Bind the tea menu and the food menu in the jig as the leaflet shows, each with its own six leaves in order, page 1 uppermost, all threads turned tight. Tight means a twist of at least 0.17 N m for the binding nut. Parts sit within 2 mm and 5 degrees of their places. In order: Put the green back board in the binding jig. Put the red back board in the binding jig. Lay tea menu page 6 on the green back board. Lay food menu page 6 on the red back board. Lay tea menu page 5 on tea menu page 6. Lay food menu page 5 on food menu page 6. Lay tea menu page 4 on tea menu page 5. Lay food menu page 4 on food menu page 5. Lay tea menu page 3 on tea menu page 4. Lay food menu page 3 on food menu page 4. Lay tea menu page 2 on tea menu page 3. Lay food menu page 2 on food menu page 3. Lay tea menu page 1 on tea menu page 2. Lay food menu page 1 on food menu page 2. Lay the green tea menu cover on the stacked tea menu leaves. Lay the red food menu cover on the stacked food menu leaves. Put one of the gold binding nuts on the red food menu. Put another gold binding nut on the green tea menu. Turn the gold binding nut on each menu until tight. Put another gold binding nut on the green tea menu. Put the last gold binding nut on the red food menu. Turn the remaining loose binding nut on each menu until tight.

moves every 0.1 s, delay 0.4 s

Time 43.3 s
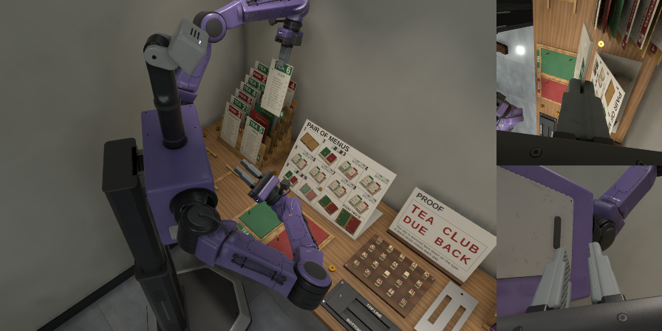C546 R495702446428447546561483577023e536699343 L533677546477592468573539557002e471627526

R524505515494511522500 L496535447474492504500
R524510514493511522500 L496535448474491502500
R524513513492511522500 L497534452476491501500e499511514
R525516513492511522500 L498525465482493501500e501508510
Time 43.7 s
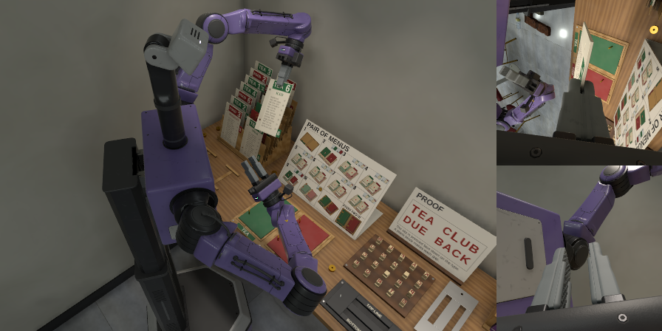C546 R502702451449435557572505569023e534705342 L532687529469576444564561547002e472629529

R524517512492511522500
R523521511491511522500
R522524511490510522500 L499502498
R520528510490510522500
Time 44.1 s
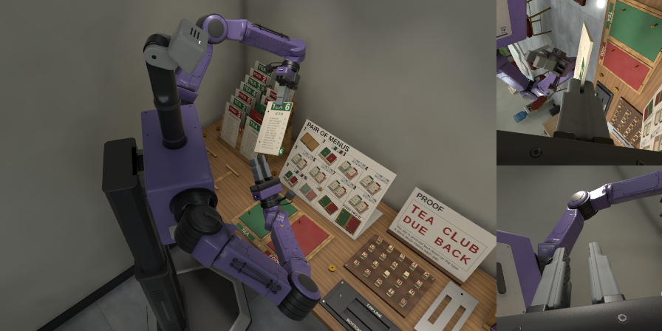C546 R510705456474430567576528559023e531711341 L530698513473557422559574533002e471633533

R519530509490509522500
R518533508490509522500
R517532507490508521500
R512524505492506515500
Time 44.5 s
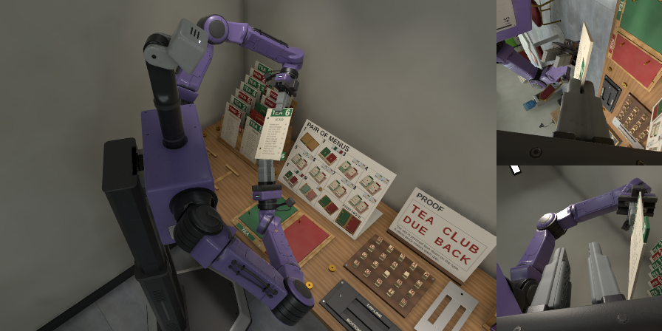C546 R517711459499434575572551547023e528716341 L530700510474552419558576530002e472634535

R507513503
hold
hold
R500500500500500501500
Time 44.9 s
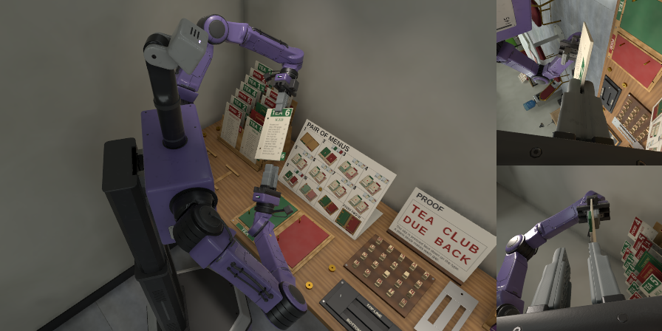C546 R523722462521444580561572534023e524722340 L530700510475552419558576531002e472634535

hold
R501497504
R503492511
R506487518
R507484523
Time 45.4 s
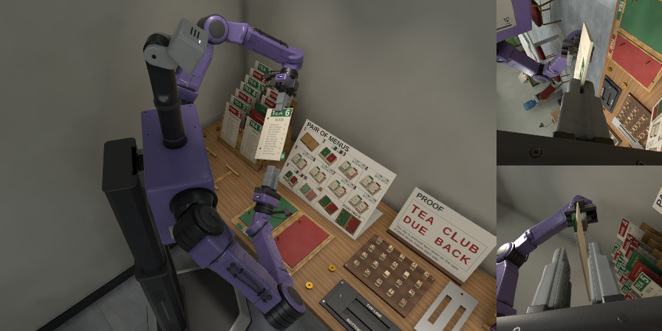C546 R524724463525448582558576531023e523723340 L530700510475552419558576530002e472634535

R506485520
R504490513
hold
hold
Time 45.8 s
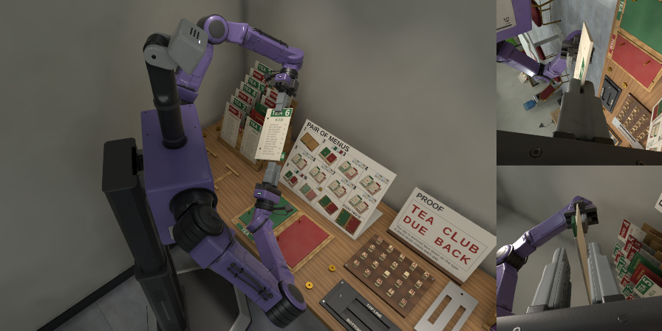C546 R526721466525448581558576531023e524723342 L530700510475552419558576531002e472634535

R500500500500500500477
hold
hold
hold
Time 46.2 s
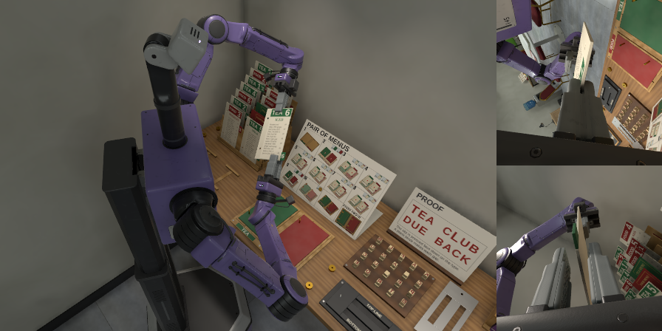C546 R527718470525448581558576531023e526724346 L530700510475552419558576530002e472634535

hold
hold
L500500499500500500511
hold
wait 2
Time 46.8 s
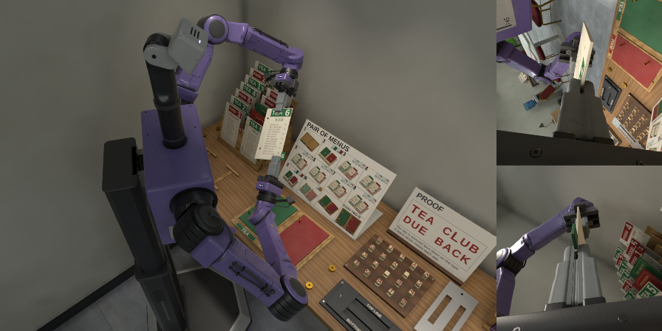C546 R527718470525448581558576531002e526724346 L530700510474552419558576530002e472634535

hold
hold
hold
hold
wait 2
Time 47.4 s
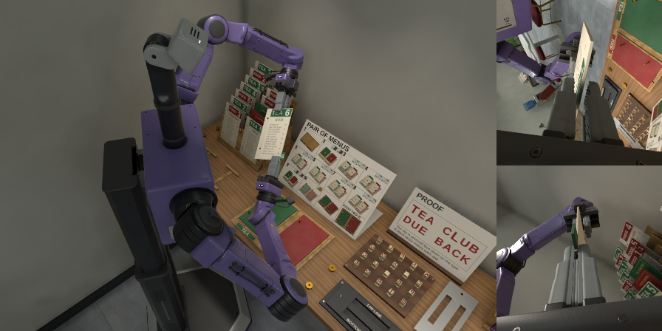C546 R527718470525448582558576531002e526724346 L530700510474552419558576530013e472634535

R497507492499501502500 L501496508502501500500
R493521479498504505500 L503490521505502500500
R489535469495507510500 L502488532510503501500
R486544466494510514500 L499491534516504502500
R485549468492512516500 L496497533520505502500
R485551470491513517500 L495501531523506501500
R485553471490513518500 L496503532524506500500
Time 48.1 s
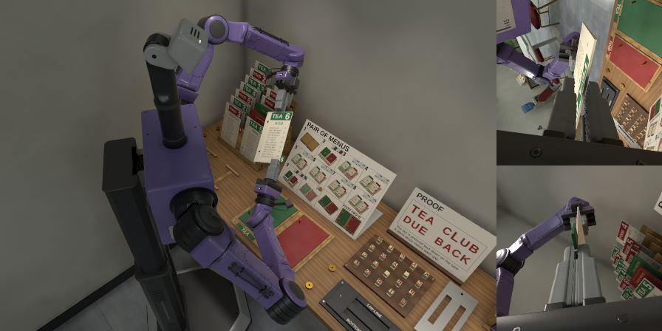C546 R526722467528450582556578528002e525724344 L531699513473554420558575532013e472634535

R484555473490514518500 L497505532524505498500
R483556475490514518500 L499506533524503496500
R482557476490515517500 L501507533524502495500
R481558477489515516500 L503509533524500493500e498487481
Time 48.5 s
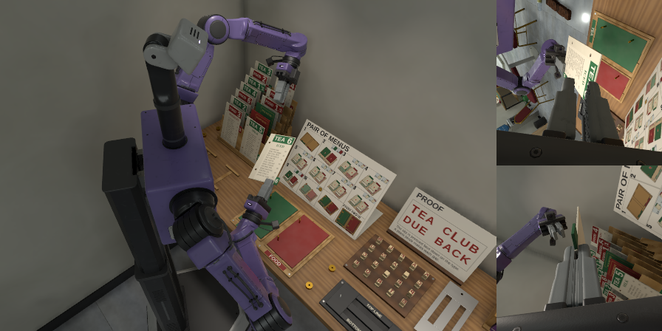C546 R521737457547464581544589514002e516729336 L530697524469569435559568544013e473632532

R481558478490515516500 L505510532523499492500
R485557483491512513500 L506511532523498490500
R490554489 L508512531522497489500
R496543496 L507510527518497490500
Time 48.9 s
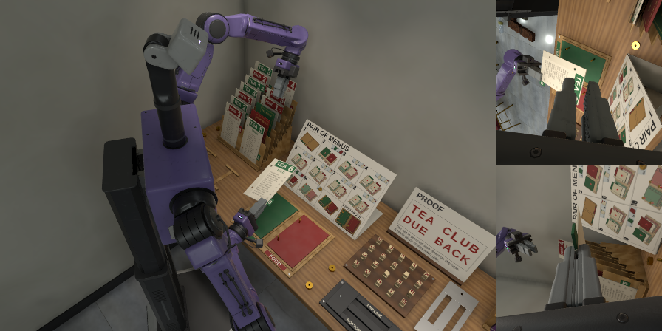C546 R516755448564484575526596498002e505734332 L530699535470585457563552558013e473629527

R499527499 L505507517512498494500
R500512500500500501500
hold
hold
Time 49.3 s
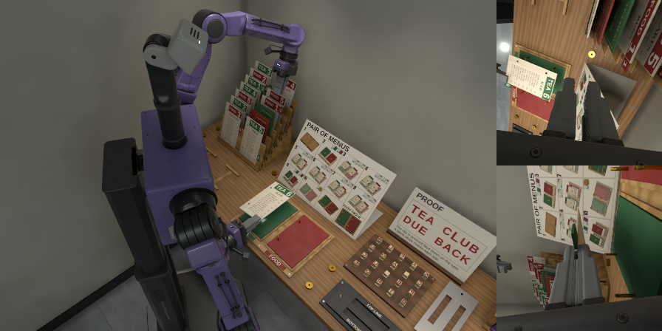C546 R511774443574499567512598487002e496740333 L532703545481596478566529570013e471625522

hold
R501500501 L489508515500500499500
R502502501 L478517530500500498500
R502504502 L468523543500501498500
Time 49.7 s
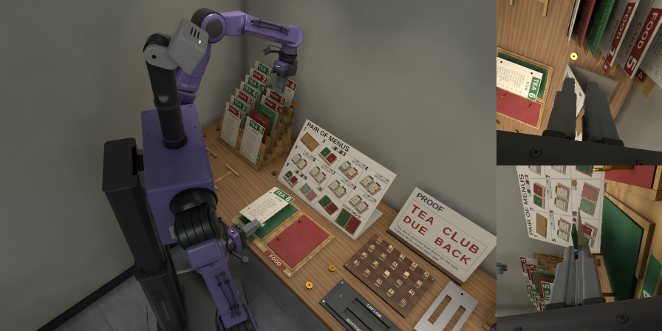C546 R511779443575500567511598487002e495742335 L533704548484598485566521572013e470623520

R500505502 L464525547500501498500
R500507501 L462524547500502498500
R500508500 L461523546501503499500
R500510499 L459520545501504499500
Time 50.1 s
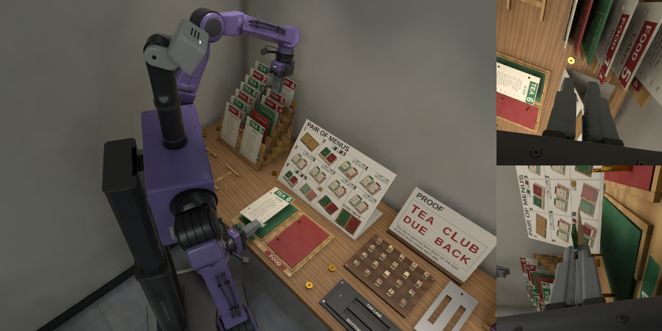C546 R512779443575500567511599487002e495742335 L529707553485598486566520572013e469624522

R500512499 L458518544501504500500
R500514500 L456517544501505500500
R500514500 L456518542500505500500
R499510500 L461525534500505501500
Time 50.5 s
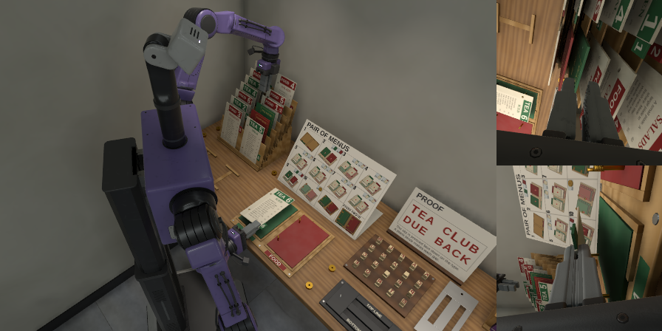C546 R512781444575500567511598487002e495742336 L517715568487598486568519571013e463626530

L469531523
L481526512501502501500
hold
R501500500 L497505501
